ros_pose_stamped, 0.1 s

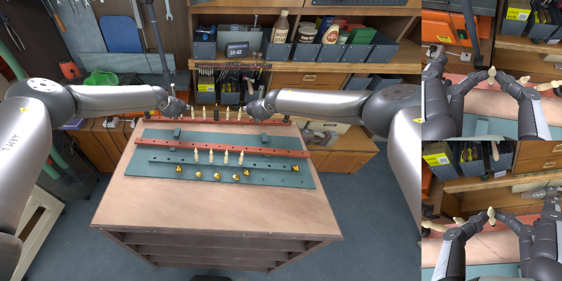R 843 -166 100, 79 -4 -61, -5 -100 0, 7, tips 0 -13 144, 23 89 140, 0 11 146, -23 81 144. L 840 190 98, 79 4 -62, 6 -100 0, 7, tips 0 13 144, 23 -77 145, 0 -12 145, -23 -79 145. Base. Head 3 48. Camera 137 4 646, 67 3 -74, 5 -100 0
right_pose: {position: {x: 0.8429, y: -0.1657, z: 0.0996}, orientation: {x: 0.897, y: -0.021, z: 0.441, w: 0.010}}
right_gripper: {position: 0.0068}
right_thumb: {thumb_x: 0.0000, thumb_y: -0.0132, thumb_z: 0.1443}
right_index: {index_x: 0.0230, index_y: 0.0886, index_z: 0.1403}
right_middle: {middle_x: 0.0000, middle_y: 0.0113, middle_z: 0.1459}
right_ring: {ring_x: -0.0230, ring_y: 0.0811, ring_z: 0.1442}
left_pose: {position: {x: 0.8399, y: 0.1898, z: 0.0981}, orientation: {x: -0.899, y: -0.028, z: -0.437, w: 0.012}}
left_gripper: {position: 0.0073}
left_thumb: {thumb_x: 0.0000, thumb_y: 0.0135, thumb_z: 0.1442}
left_index: {index_x: 0.0230, index_y: -0.0773, index_z: 0.1452}
left_middle: {middle_x: 0.0000, middle_y: -0.0115, middle_z: 0.1455}
left_ring: {ring_x: -0.0230, ring_y: -0.0787, ring_z: 0.1450}
base: {forward: 0.0000, left: 0.0000, turn_left: 0.000}
head: {pan: 0.050, tilt: 0.832}

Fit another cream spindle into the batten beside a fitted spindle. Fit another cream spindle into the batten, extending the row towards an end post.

right_pose: {position: {x: 0.8435, y: -0.1656, z: 0.0929}, orientation: {x: 0.895, y: -0.017, z: 0.445, w: 0.017}}
right_gripper: {position: 0.0000}
right_thumb: {thumb_x: 0.0000, thumb_y: -0.0008, thumb_z: 0.1387}
right_index: {index_x: 0.0230, index_y: 0.0889, index_z: 0.1403}
right_middle: {middle_x: 0.0000, middle_y: -0.0075, middle_z: 0.1372}
right_ring: {ring_x: -0.0230, ring_y: 0.0816, ring_z: 0.1438}
left_pose: {position: {x: 0.8403, y: 0.1891, z: 0.0913}, orientation: {x: -0.897, y: -0.025, z: -0.441, w: 0.016}}
left_gripper: {position: 0.0000}
left_thumb: {thumb_x: 0.0000, thumb_y: 0.0019, thumb_z: 0.1390}
left_index: {index_x: 0.0230, index_y: -0.0778, index_z: 0.1447}
left_middle: {middle_x: 0.0000, middle_y: 0.0073, middle_z: 0.1367}
left_ring: {ring_x: -0.0230, ring_y: -0.0783, ring_z: 0.1451}
base: {forward: 0.0001, left: 0.0001, turn_left: 0.000}
